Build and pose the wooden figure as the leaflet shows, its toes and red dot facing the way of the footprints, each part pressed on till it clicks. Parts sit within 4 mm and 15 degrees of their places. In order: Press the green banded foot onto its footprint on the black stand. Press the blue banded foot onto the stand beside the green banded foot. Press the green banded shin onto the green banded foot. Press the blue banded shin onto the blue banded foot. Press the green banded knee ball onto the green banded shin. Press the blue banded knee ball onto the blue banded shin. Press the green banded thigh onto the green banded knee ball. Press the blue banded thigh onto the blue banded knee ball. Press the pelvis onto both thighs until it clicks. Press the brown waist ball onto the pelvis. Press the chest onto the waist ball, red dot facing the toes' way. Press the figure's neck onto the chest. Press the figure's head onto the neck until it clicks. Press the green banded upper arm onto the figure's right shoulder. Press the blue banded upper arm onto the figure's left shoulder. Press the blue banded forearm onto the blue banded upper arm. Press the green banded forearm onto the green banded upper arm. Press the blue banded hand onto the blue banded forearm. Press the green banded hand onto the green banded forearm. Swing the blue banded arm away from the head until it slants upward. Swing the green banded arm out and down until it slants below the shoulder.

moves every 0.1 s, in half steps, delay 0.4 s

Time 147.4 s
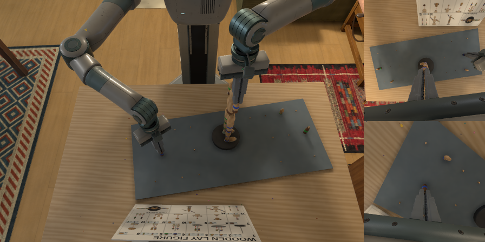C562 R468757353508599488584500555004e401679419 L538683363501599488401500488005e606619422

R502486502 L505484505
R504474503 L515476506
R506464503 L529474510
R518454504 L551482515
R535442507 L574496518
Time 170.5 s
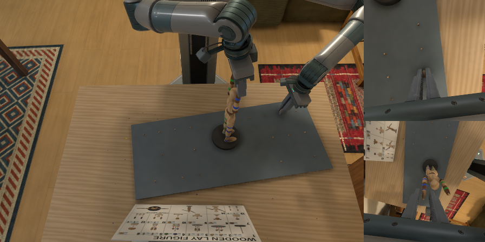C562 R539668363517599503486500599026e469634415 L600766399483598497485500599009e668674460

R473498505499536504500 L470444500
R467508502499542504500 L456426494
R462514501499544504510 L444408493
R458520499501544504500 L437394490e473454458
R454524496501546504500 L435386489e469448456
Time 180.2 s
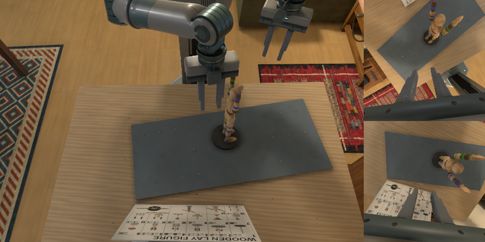C562 R517668351501598483599501512036e455627417 L570672399497600494407500538037e642619449

R550494531496500499500 L533498539506460499500
R530506520 L522496531504468499500
R513512512 L513498524502476498500
R501510506 L506498515
hold
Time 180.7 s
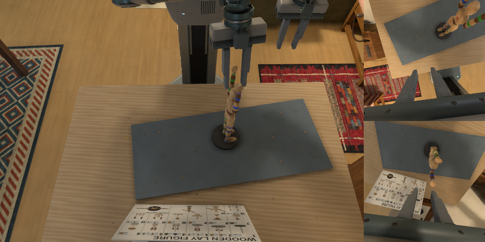C562 R534656360503594467599501512036e461619422 L583673409499600498400499504037e651621459

L499498504500498500500
hold
hold
R497500504
R497512504
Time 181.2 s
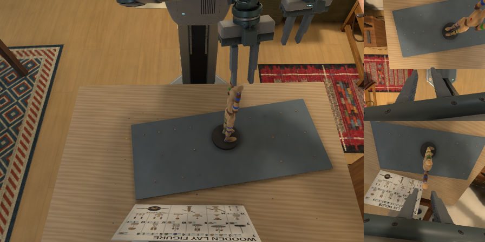C562 R538658362504594466599500512036e463619422 L586673413500600500401500488037e653622463

R496526501
R496536501
R496538501
R497532504
R497526504
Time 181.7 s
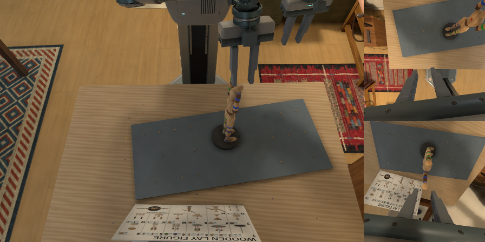C562 R539659362504594466599500512036e463619422 L587673413500600500401500488037e653622463

R497516504
R498510502
hold
hold
hold
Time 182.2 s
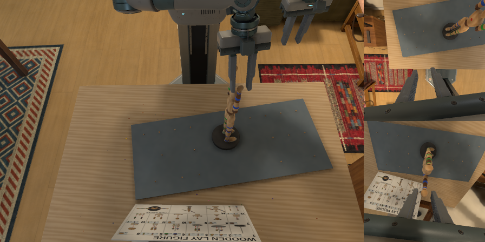C562 R538666362504594466599500512036e461622420 L586673413500600500401500488037e653622463

R497498504500500500464
hold
hold
hold
hold
hold
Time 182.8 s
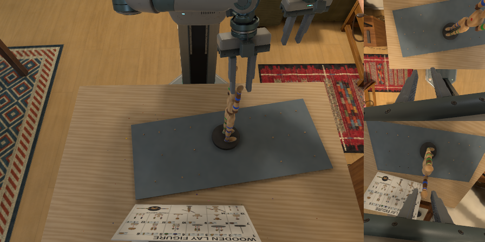C562 R538668362504594466599500512030e460623419 L587673413500600500401500488037e653622463

R499498494
R500500482
R503502464
R505508448
R504514438
R506520436
R504526438
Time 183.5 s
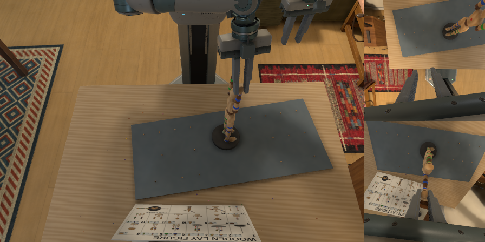C562 R539668360504594467599500512018e461623419 L586673413500600500401500488037e653622463

R506530442
R502528454
R502524468
R500514484
hold
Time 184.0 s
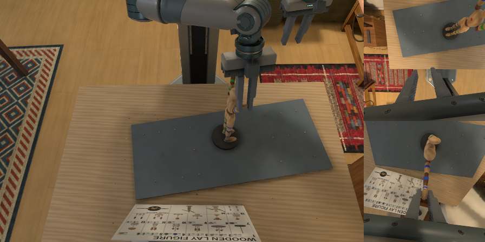C562 R540671347504594467599500512018e470628418 L587673413500600500401500488037e653622463

hold
hold
R498500502
hold
hold
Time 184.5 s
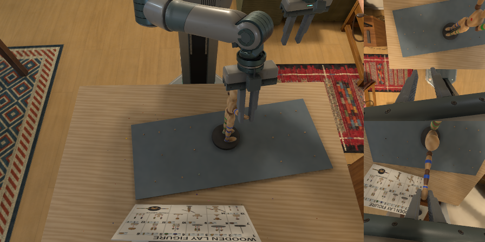C562 R541675341503594466599501512018e475632417 L586673413500600500401500488037e653622463

R498500502
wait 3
R497500504498500498517
hold
hold
R497498504500500500500
hold
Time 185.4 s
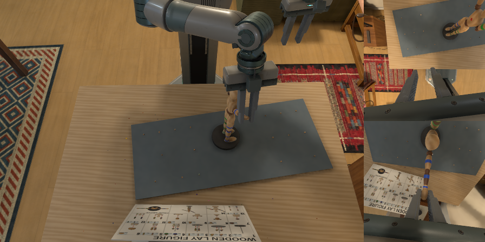C562 R541675341503594466599501512018e475633417 L587673413500600500401500488037e653622463

hold
hold
hold
R496492503 L504498503500500500540
R497484504 L516498504500500500540
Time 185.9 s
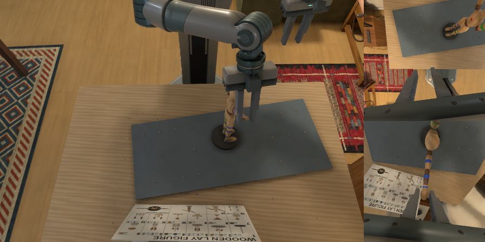C562 R541676341504594466599500512035e475633417 L586673413500600500401500488037e653622463

R496474512 L530498504500500500522
R497468522 L544498504
R495464538502500500500 L546498504
R491460557506500501500 L540496503
R488456577512500502500 L526496501
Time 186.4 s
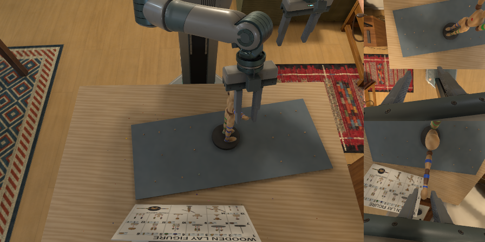C562 R541675340504594466599500512035e475632417 L587673413500600500401500488077e654622463

R481450596514500502500
R480450608516500502500
R481452615516500502500
R481458613516500500500 L497498504
R486466607514500502500
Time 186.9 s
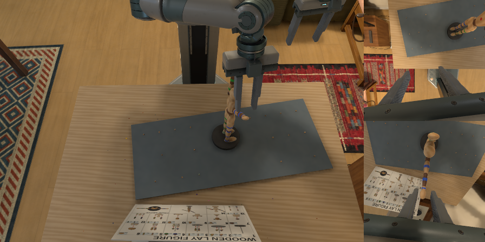C562 R540667349503595468599500512035e472627419 L596673413499600500401499488080e659627467

R488478591512500502500
R491488571510500501500
R492498547508500501500
R494508528
R496510514
